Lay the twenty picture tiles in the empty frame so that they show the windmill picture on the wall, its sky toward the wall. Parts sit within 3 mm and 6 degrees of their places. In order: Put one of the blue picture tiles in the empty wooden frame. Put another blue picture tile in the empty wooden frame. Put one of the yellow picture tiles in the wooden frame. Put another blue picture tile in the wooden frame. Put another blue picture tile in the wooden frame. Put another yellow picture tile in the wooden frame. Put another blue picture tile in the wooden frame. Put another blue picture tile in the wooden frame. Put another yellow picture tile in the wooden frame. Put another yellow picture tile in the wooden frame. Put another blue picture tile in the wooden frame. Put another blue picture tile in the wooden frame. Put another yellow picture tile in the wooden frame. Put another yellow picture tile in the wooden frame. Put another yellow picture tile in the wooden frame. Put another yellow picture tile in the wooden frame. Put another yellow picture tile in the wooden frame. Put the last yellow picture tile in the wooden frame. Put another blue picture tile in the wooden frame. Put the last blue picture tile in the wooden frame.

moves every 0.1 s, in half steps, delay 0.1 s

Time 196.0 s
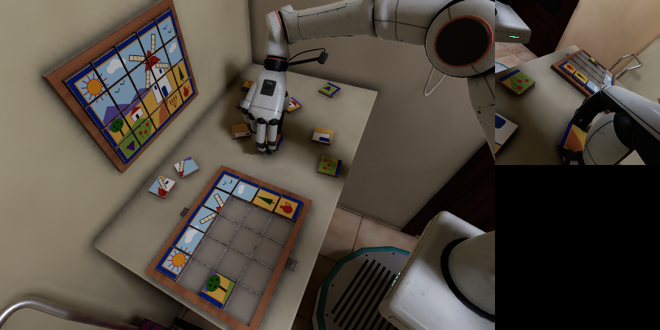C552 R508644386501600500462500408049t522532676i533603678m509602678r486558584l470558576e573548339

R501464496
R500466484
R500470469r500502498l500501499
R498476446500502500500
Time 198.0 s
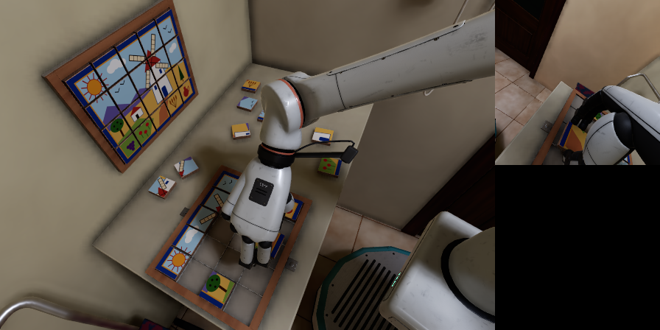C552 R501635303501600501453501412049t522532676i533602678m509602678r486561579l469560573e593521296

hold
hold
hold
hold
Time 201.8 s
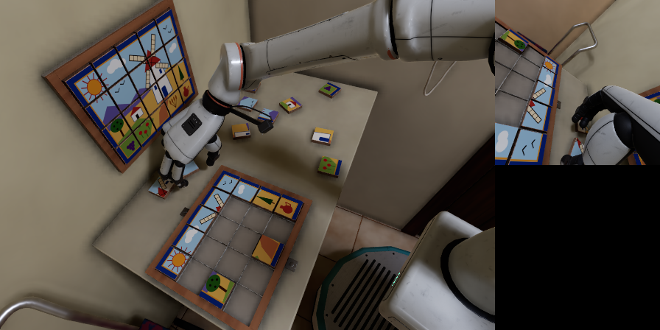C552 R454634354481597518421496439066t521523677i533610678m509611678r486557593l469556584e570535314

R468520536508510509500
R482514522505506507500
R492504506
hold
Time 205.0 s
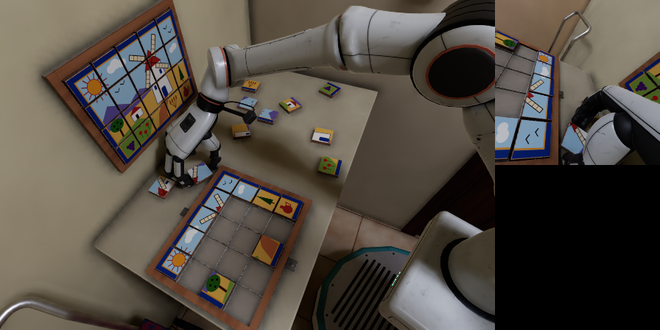C552 R456644358499600500417500444057t521529676i533607678m509608678r486557593l470555584e560546324

Rt500503500i500499500
Ri500499500m500497500
Rt501509499i499495499m500494499r499501496l501501497
Rt502515497i499491498m500491498r500500496l501501496
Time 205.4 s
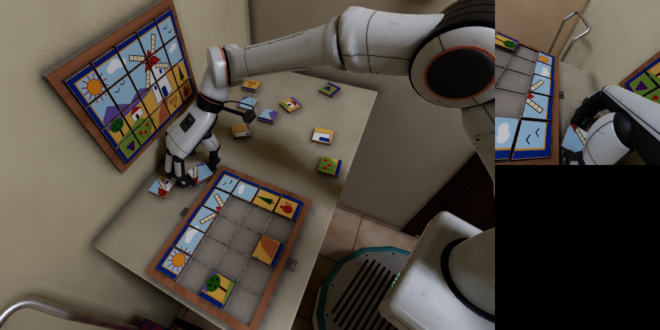C552 R456644357500600500417500444054t521531677i534604678m509609678r486557594l470555585e560546324

Rt502515497i499490498r500500496
Rt502516496i499489498m500493498r500500496l501501496
R503496500t501516497r500500496
R503486500r500500496l501501497
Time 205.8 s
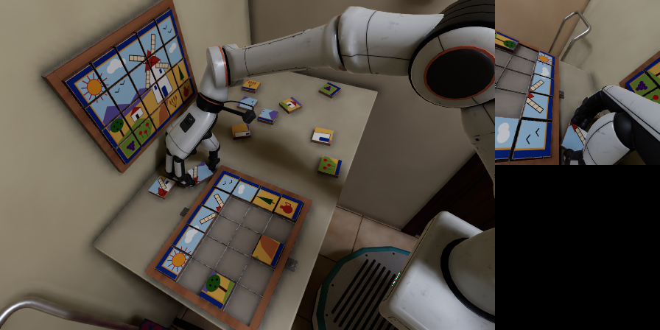C552 R456644357500600500417500444050t521533676i534604678m509605677r486557590l470556581e560546324

R503472500r500501496l500501497
R503460500
R503460497500506500500t502516497r499501496l500501497
R505464494500514500500
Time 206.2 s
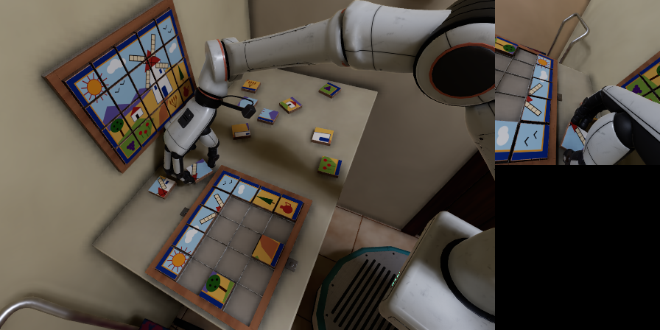C552 R456640357500600500417500444050t521533676i534603678m509604677r486558584l470558576e562544323

R507472488500522500500r499501497l500501497
R508482484500528500500
R511492481500534500500r500502498l500501498
R512496479500536500500
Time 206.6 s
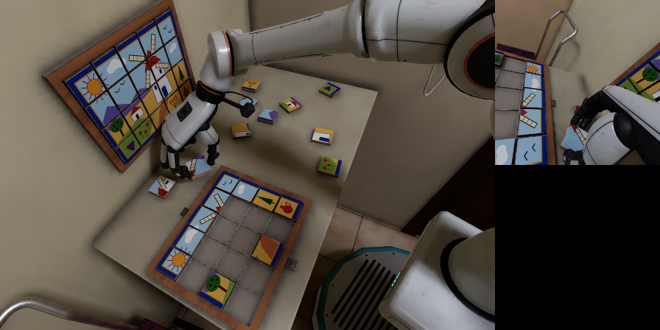C552 R457634355500600500409500458050t521533676i534603678m509604677r486559581l469559573e566539318

R512496479502536501500
R511496481502536501500
R511496481502536501500
R511496481502534501500
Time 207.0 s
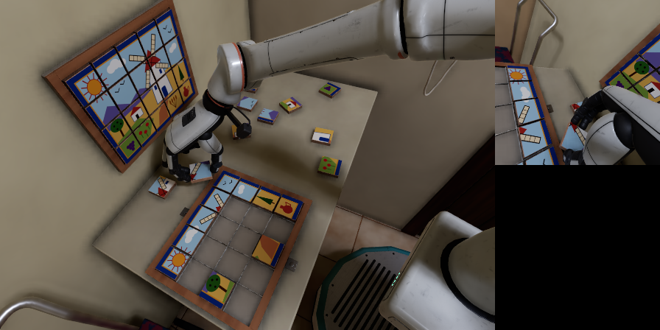C552 R459634351500600500401500485050t521533676i534603678m509604677r486560580l469560572e573532311

R510496482502530501500
R508496484500526500500
R507498485500524500500
R509498486500522500500
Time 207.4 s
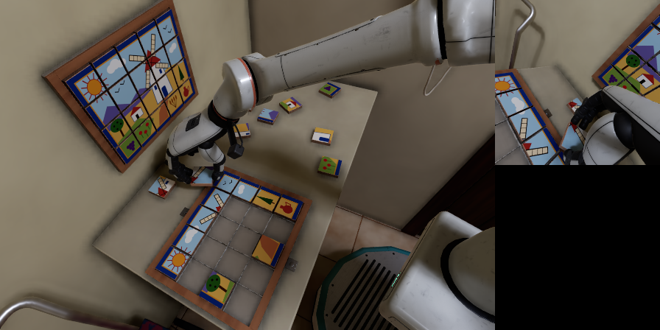C552 R461633347500600500400500507050t521533676i534603678m509604677r486560580l469560572e578528305

R509496486502522501500
R507496488502520501500
R505496488500518500500
R506498489501518498500
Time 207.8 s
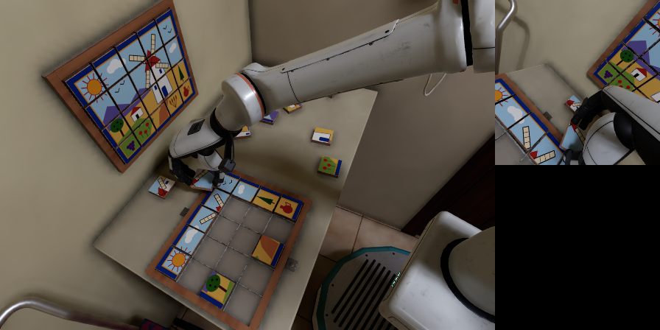C552 R462633344499600500403499526050t521533676i534603678m509604677r486560580l469560572e581526301

R506498489501518498500
R509498489500518500500
R509498489500518500500
R506496489500518500500
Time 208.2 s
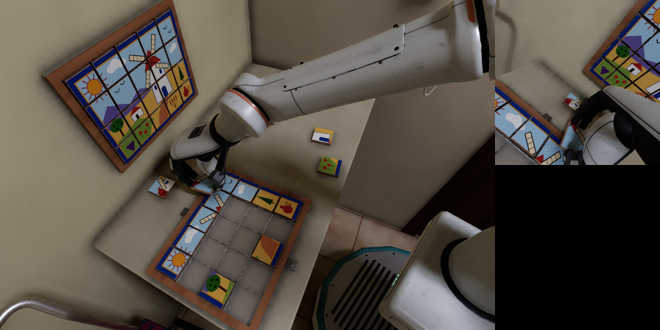C552 R463634342500600500408500540050t521533676i534603678m509604677r486560580l469560572e582525299

R506496489500518500500
R506498489500518500500
R507498488500520500500
R509498486500522500500
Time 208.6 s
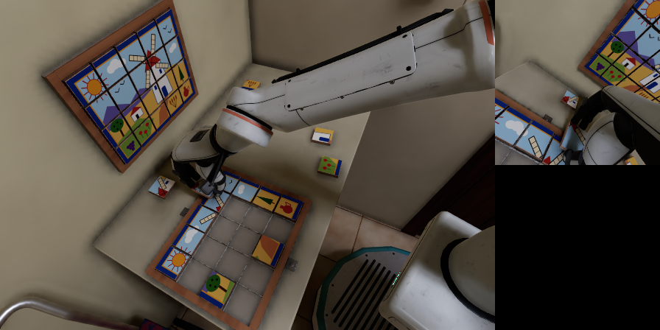C552 R464633340500600500415500552050t521533676i534603678m509604677r486560580l469560572e583525297

R507498485500524500500
R508498484498528499500
R510498482500532497500
R511498481501534498500
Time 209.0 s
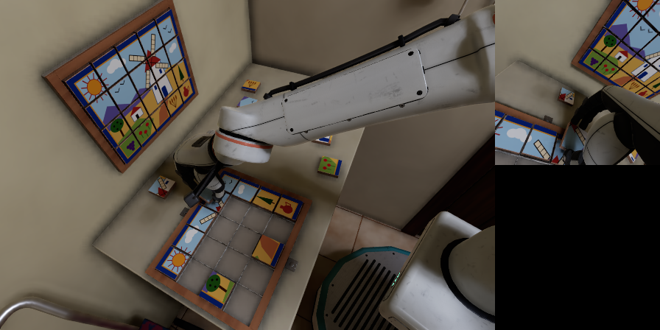C552 R465633336500600500426500568050t521533676i534603678m509604677r486560580l469560572e583524295

R511498481500536500500
R511498481500538500500
R512498479501538498500
R511500478501538498500
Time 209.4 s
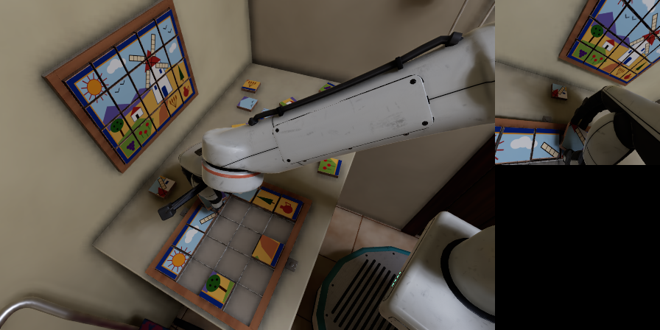C552 R467633332499600500448500585050t521533676i534603678m509604677r486560580l469560572e581525292

R511500478498538499500t503517496m499494499r499501499
R512500479498538499500
R512498479500538497500
R512500479500538497500
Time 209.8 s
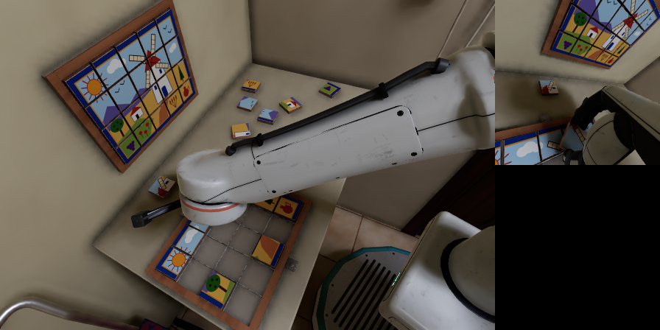C552 R469633328499600501475499597049t522533676i534603678m509604677r485561579l469560572e577527289

R511500481498538499500
R512500479498536499500
R511500478498538499500
R511500478498538499500
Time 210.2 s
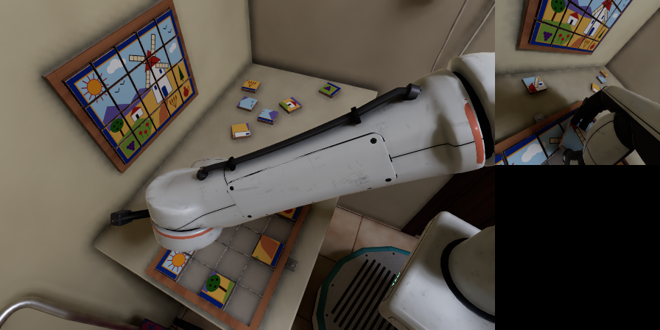C552 R471633323499600501503499600049t522533676i534603678m508604677r485561579l469560572e571530287

R512500479498538499500
R512500479498538499500
R511506481497532497500
R510512485497526497500t501517497m500495499r500501500
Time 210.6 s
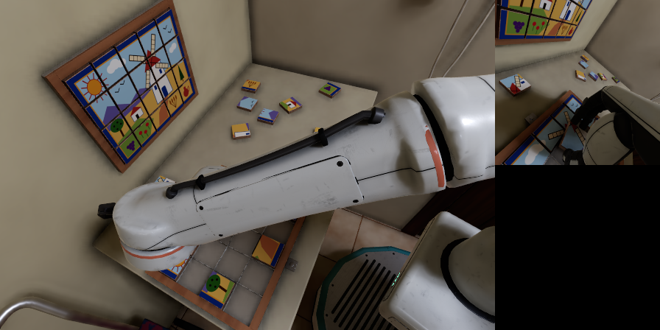C552 R473633319499600501533499595049t522533676i534603678m508604677r485561579l469560572e564533286

R508512491498520499500
R505508494498512499500
R504504495498506499500
hold
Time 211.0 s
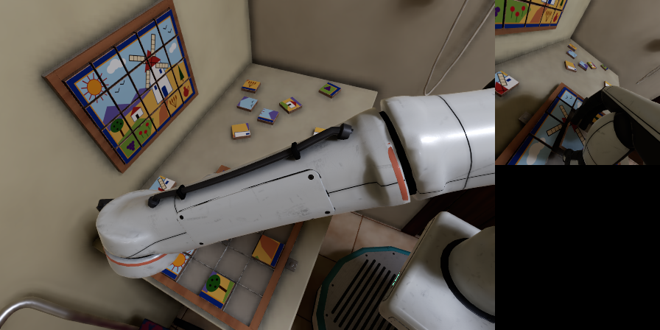C552 R474636316500600500547500588049t521533676i534603678m509604677r486561579l469560572e560536285

hold
hold
R497510500
R494524501502502501500t501513497i499493499m500496499
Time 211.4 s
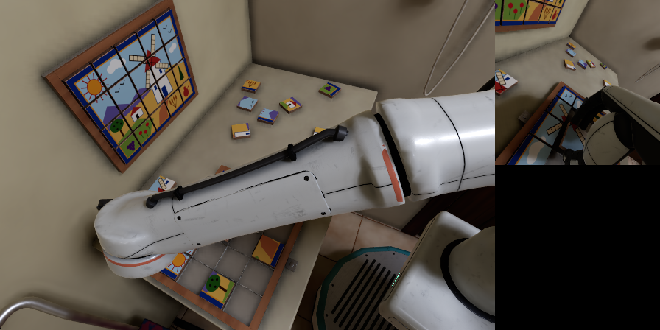C552 R474636316500600500548500588049t521533676i534603678m509604677r486561579l469560572e559537286

R497524500t500504500i500498500m500499500
R500514500500500500500t500499500i500501500m500501500
R503504500t500499500i500501500m500501500
Rt500498500i500502500m500502500
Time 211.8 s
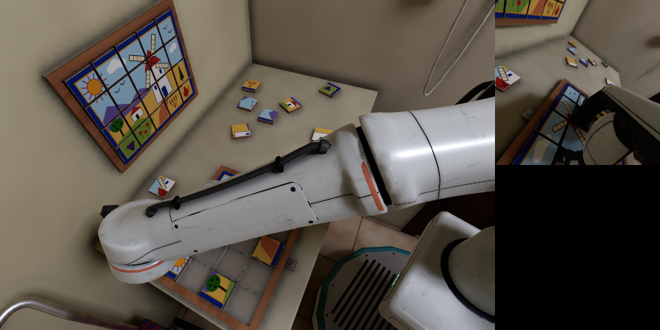C552 R473641316500600501549499587052t521532677i534604678m509605678r486561579l469560572e557539285

Rt500498500i500502500m500502500
Rt500498500i500502500m500502500
Rt500497500m500501500r500499501l500499501
Rt500497500i500499500m500499500r500498506l501498505
R503496500t500496500i500501500m501500500r500498505l500498504
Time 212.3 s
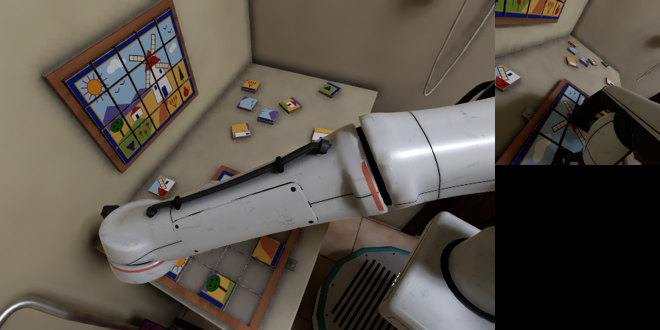C552 R473641316500600501548499587057t521529677i534607678m509608678r486561579l469559572e557539285

R503478500t500494500i500503500m500503500r500498509l501498508
R500460503i500504500m500503500r500500506l500499505
R491464511500500503500r500500505l500501504
R478478518502500504500r500500503l501500502
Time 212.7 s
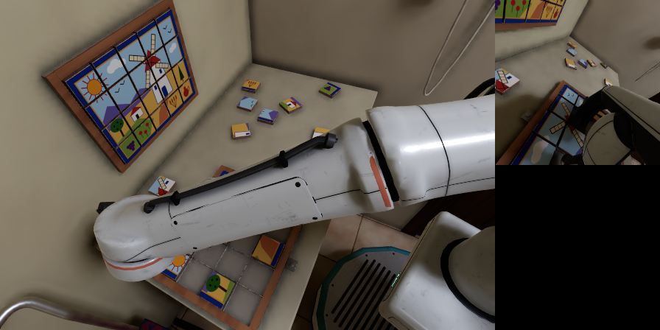C552 R473637316500600501548499587065t521523677i534610678m509610678r486558589l469557580e558538285

R462488531505498507500r500500503l501500502
R447490542507498511500r500499502
R435494550508498512500r500499502l500499502
R427498554510498513500
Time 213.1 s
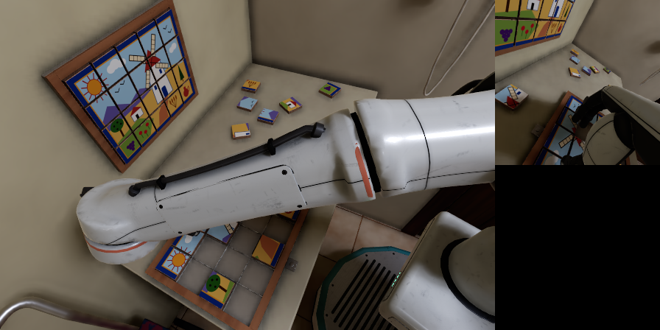C552 R464633322495600504548499588067t521522677i534610678m509610678r486558592l469557583e555541287

R426500555511498515500l501499501
R427498557510498516500
R426498558510496516500l501500501
R427500557508496515500
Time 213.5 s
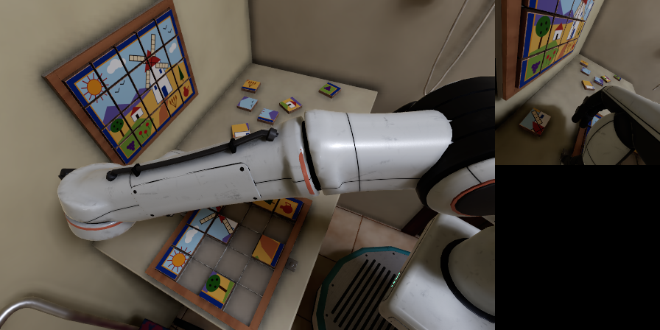C552 R447633335487599511547497588067t521522677i534610678m509610678r486557594l470556584e546550290

R436510549508496515500
R451518537508496512500
R467518524505498509500
R480514515
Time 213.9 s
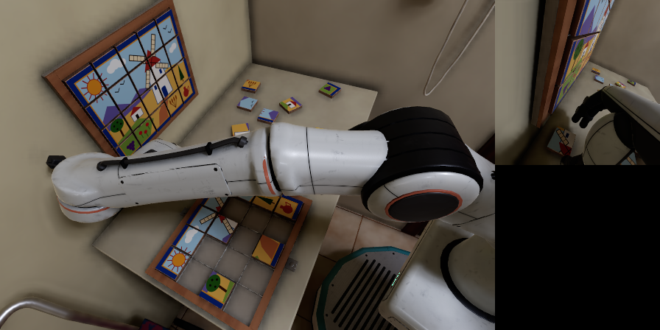C552 R433636346479596516545495589067t521522677i534611678m509610678r486557594l470556585e538560294

R492504506502500504500
hold
hold
R503498500
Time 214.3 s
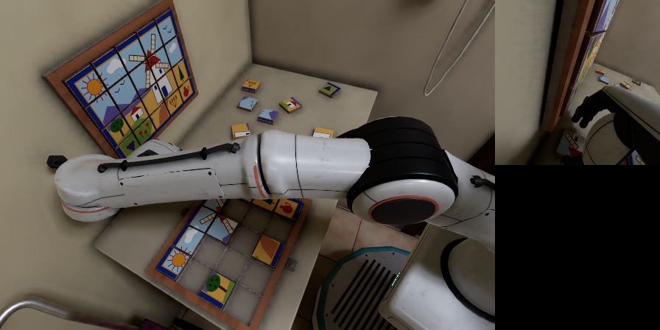C552 R430637349476596517545495589067t521522677i534611678m509610678r486557594l470556585e536563294

R503502500
R503516500500498500500
R503528500500496500500t500503500i500497500m500497500
R503526500t500505500i500495500m500495500
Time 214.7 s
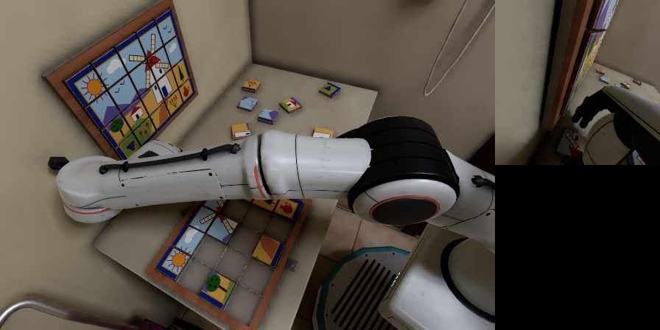C552 R430639348476596517544495589067t521522677i534611678m509610678r486557594l470556585e536563294

R503516500t500505500i500495500m500495500
R503506500t500505500i500495500m500495500
Rt500504500i500496500
Rt500501500i500499500m500499500
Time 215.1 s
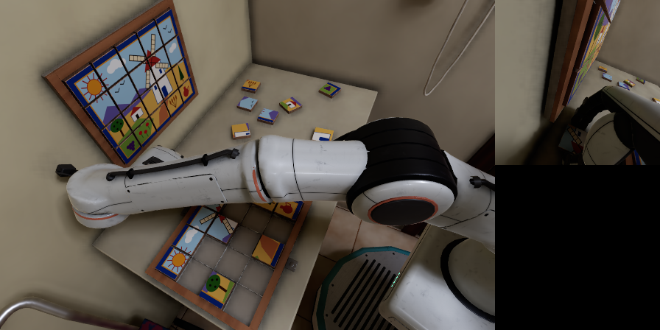C552 R430643348476596517543495590058t521526677i534606678m509605678r486557594l470556585e536563294

Rt500506499i500497499m500497499r500500499l500500499
Rt501513498i499494499m500494499r500500496l500500496
R504502501t501518497i499491499m500491498l501500496
R514500499r500500496l501501496
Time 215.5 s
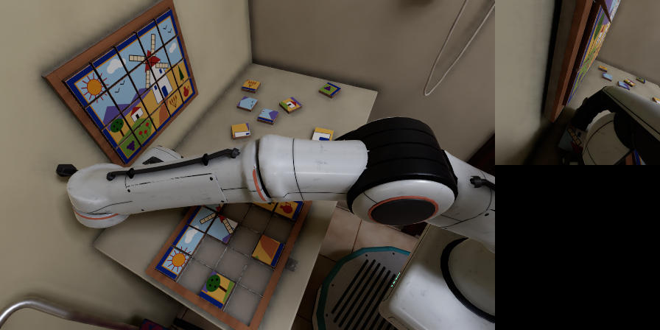C552 R430643348476596517543495590050t522530676i533600677m509602677r486557592l470556583e536563294

R528500497t500513498i500496500r500500496l501501496
R547500497t499508499i500499500m500494499r500500496
R563500495t499505499i500501500m500495499r500501496l501501497
R569500495t499503499i500502500m499496499r500501496l500501497
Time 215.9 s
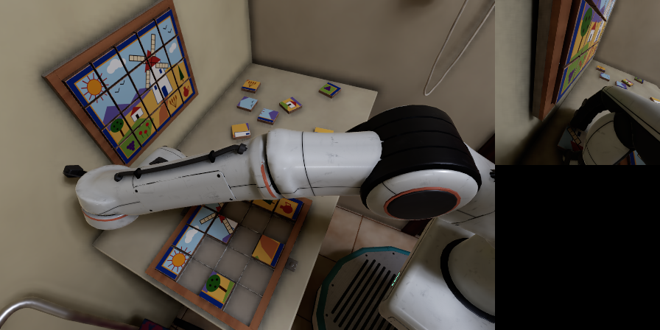C552 R435643348476595517543495590046t522532676i533597678m509602678r486557587l470557578e540557294

R566502495t499502499m500497499
R551502495t500501500i500500501m500499500r500499501l500499501
R535500498t500501500i500499500m500501500l500499502
R517500501493502489500t500500501i500501500m500502500
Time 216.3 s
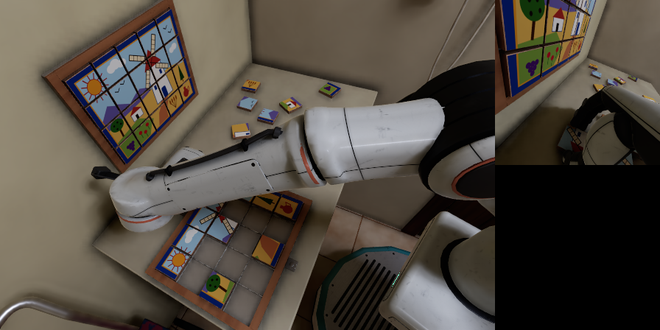C552 R447643347475595517543495590049t522530676i533599678m509602677r486558583l470558575e549546293

R502500504487502481500t500499500m500503500r500500501
R496500505485502477500t500498500i500503500m500503500
R496502505485502477500t500495499i500508500m500505500r500500502l501500502
R495502506485500477500t499494500i500510500r500500503
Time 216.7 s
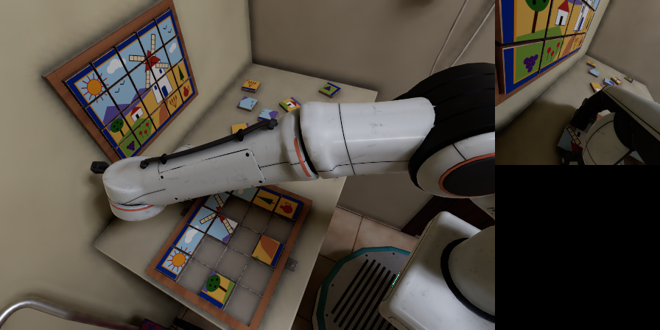C552 R450643346486598510544497590053t522528677i534600678m509605678r486557586l469557577e546549295

R496500505487500479500t499503500i500502500m500497500r499500507l501499507
R497500503490500487500i500501500
R500502500i500501500
Rt500505500m500495500
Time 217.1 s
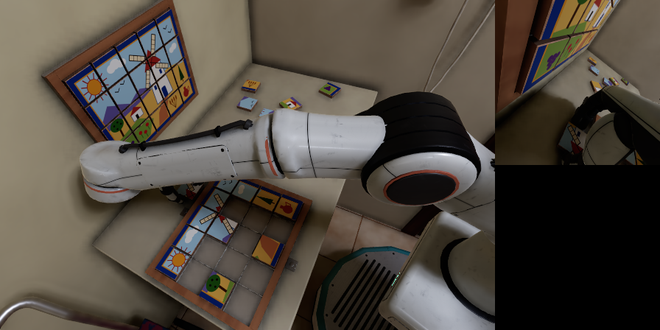C552 R449644346500600501544500590057t522528677i533606678m509605678r486557592l470556584e540558298

hold
Rt499500500m499500500
R503502503t500506499i500497500m500498499r500500499l500500499
Rt500513498i500494500m500495499r500500496l500500496
Rt501519496i499491499m500492498l501500496
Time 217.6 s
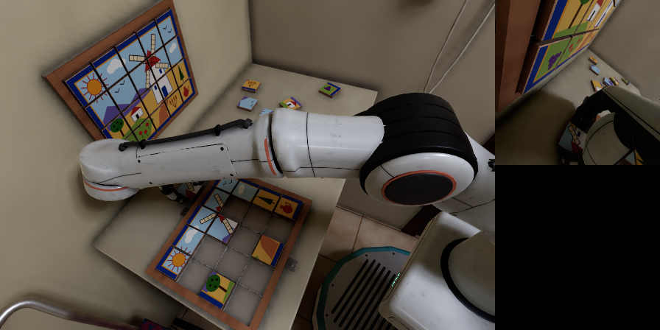C552 R449644346500600500544500590055t522529677i534608678m509603678r486557593l470556584e540558298

R502500501t501517497i499494499r500500496l501501496
R502492501t500517496i499494499m499489497r500500496l501501496
R502482501t500517497r500501496
R502470501r500501496l501501497
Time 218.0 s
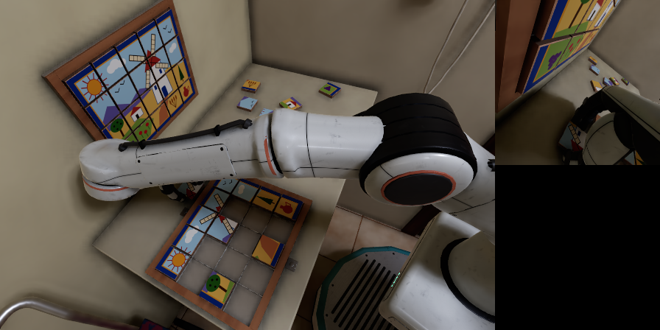C552 R450644346500600500544500590050t522532676i533604678m509602678r486557588l470557579e540558298

R503462500t500516497i500494499r500501496l500501497
R510462498500506500500
R519464493500512500500r500501496l500501497
R529474487500520500500
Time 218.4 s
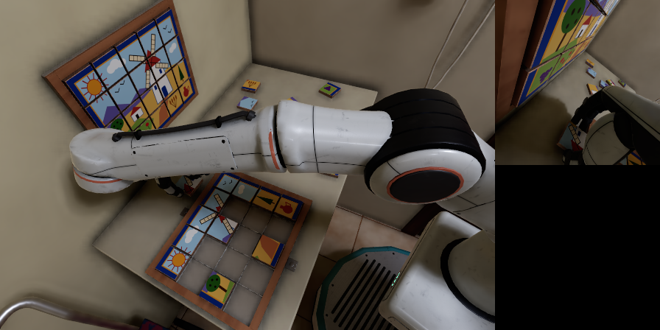C552 R450637346500600500545500589050t522532676i533604678m508602678r486557583l469558575e541557298

R537484484500528500500
R542494483500534500500r499502499l500501499
R547496481500538500500
R547498481498538499500
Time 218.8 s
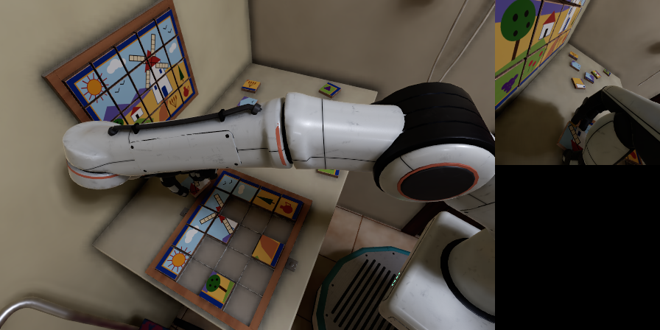C552 R457633343499600501562500578050t522532676i533604678m508602678r486558581l469559573e542555297

R544498482498538499500r500502499
R542500483500538497500
R541500482500538497500
R540500483498538499500
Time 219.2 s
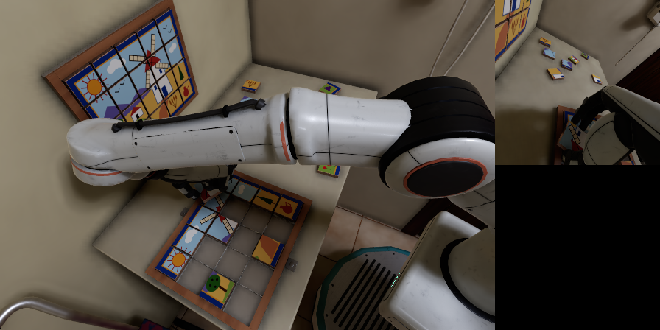C552 R466633338499600501582500558050t522532676i533604678m508602678r486561580l469560573e543553298

R537500484498538499500
R536500485498538499500
R533500486498538499500
R533498486498538499500
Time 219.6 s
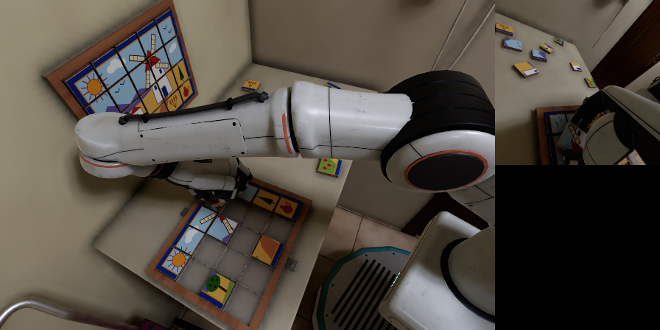C552 R473633335499600501595501532050t522532676i533604678m508602678r486561580l469560573e544553299

R531498487498538499500
R529498487498538499500
R526500488497538500500
R525500489497538500500
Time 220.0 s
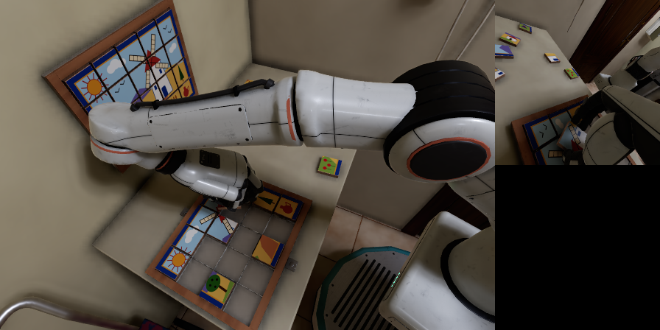C552 R479633331500600501600500503050t522532676i533604678m508602678r486561580l469560573e545552302

R523498488498536499500
R522498489498538499500
R519500490499536502500
R516504493499532502500
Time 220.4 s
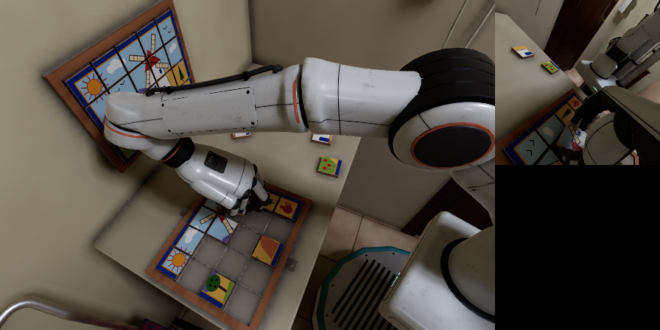C552 R483633329500600501598500478050t522532676i533604678m508602678r486561580l469560573e547550304

R514508493498528499500t499516496m500490497
R509510495498520499500
R505506497499512502500
R506502499
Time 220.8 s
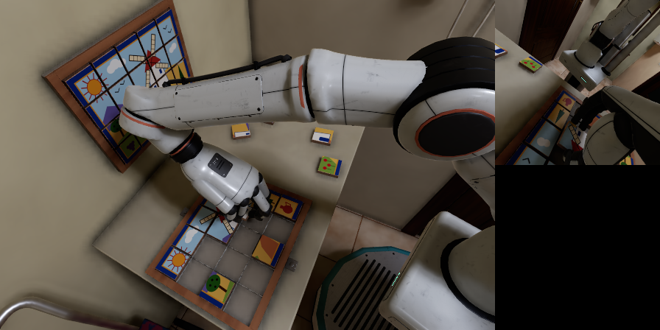C552 R486635327501600501590500456050t521532676i533604678m509602678r486561580l469560573e549549306

hold
hold
hold
hold
R498506499502494501500
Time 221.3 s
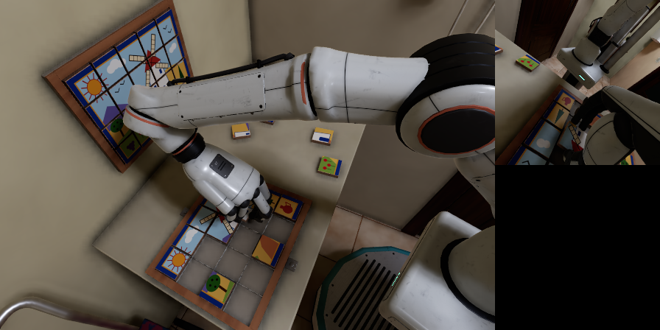C552 R486636327500600500588500453050t521532676i533604677m509602678r486561580l469560573e550548307

R497516497502490501500t500512498i500496500m500492498
R500518497502492501500t500504500i500499500m500497500
R503514500t500499500i500501500m500501500
Rt500499500i500502500m500501500
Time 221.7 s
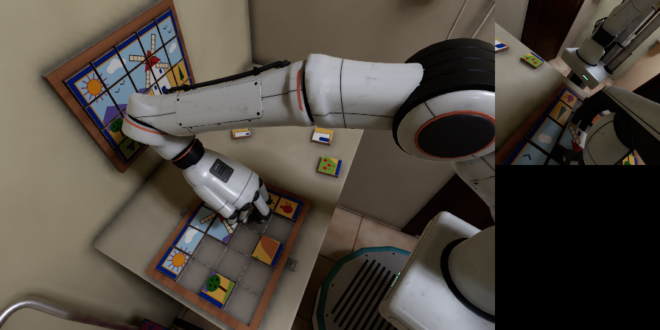C552 R485639327499600501590501457051t521531676i534604678m509602678r486561580l469560573e549549306

Rt500499500i500502500m500502500
Rt500497500i500502500m500503500r500499502l500499502
R503496500502500504500t500496500i500501500r500500505l500500504
R503494500505500509500r500498505l500498505
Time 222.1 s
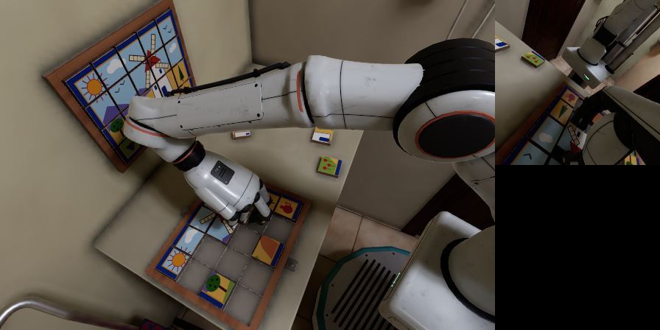C552 R485640326499600501590501457054t521530676i534606678m509605678r486561580l469559573e549549306

R506492499507500514500r500497509l501497508
R503490500506502515500
R497490503506502515500r500499507l501499503
R489494507r500500503l501500502
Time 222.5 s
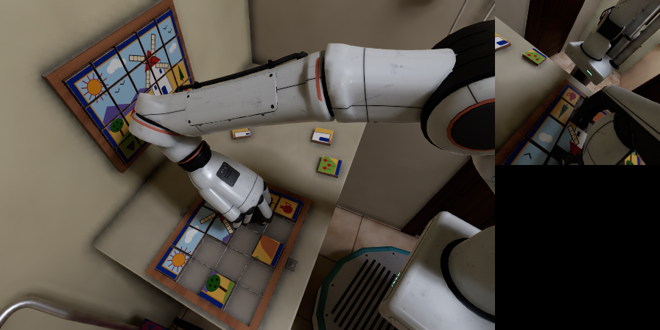C552 R485639327492600505590510457058t521527676i534607678m509606678r486558588l469556580e554543304

R484496510r500500502l501500502
R484498510r500500501
R489498507
R495498503
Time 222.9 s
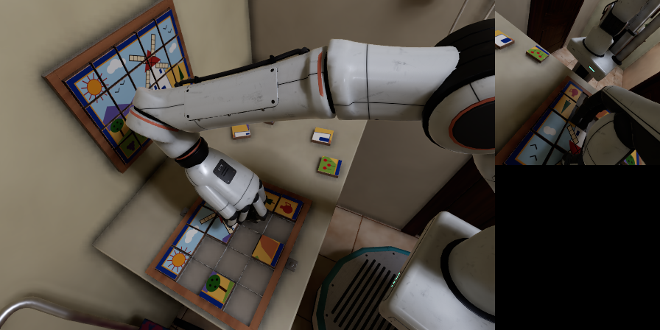C552 R481638329487599507589515457059t521527676i534607678m509607678r486557593l470556584e553544304

hold
hold
hold
R502486501498500493500t500497500i500503500m500503500
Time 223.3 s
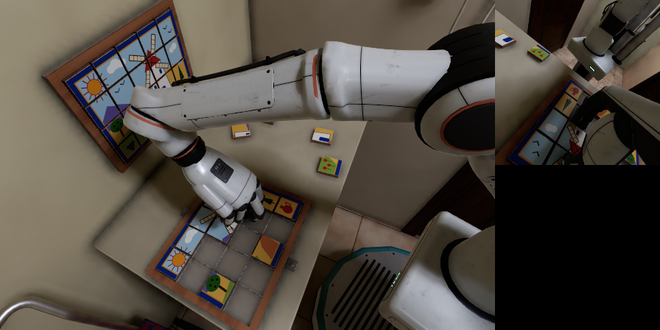C552 R480638329487599507589515457059t521527676i534607678m509607678r486557593l470556584e552545305

R502476504494498485500t500496500i500504500m500504500
R508476512493494481500l500499501
R521482522494488482500
R533488535497480487500
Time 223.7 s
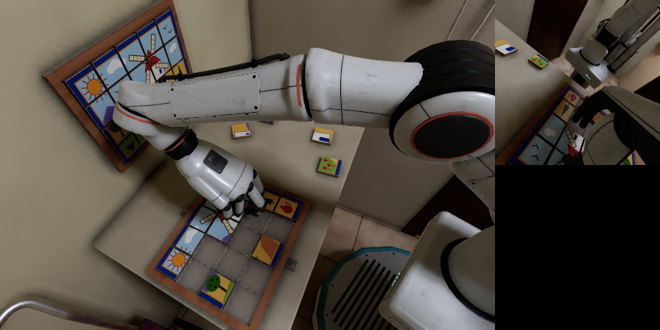C552 R482634331497600503591503460066t521523676i534610678m509610678r486557593l470555584e548550306

R543492549502472494500
R548494561505466497500
R549496566505464497500
R545498574505464497500
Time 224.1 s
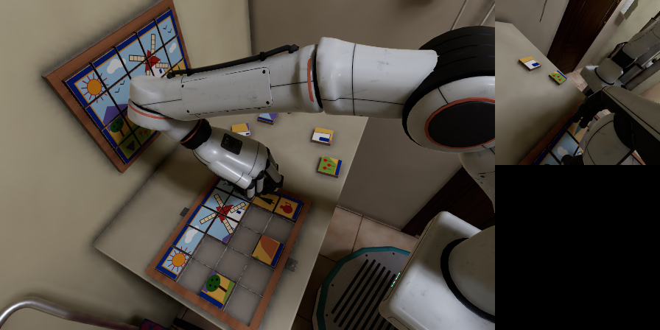C552 R491633342501600503598500481066t521523676i534610678m509610678r486557593l469555585e551547307

R540498580507462498500
R535498583506462499500
R531498588506462499500
R526498591507462498500
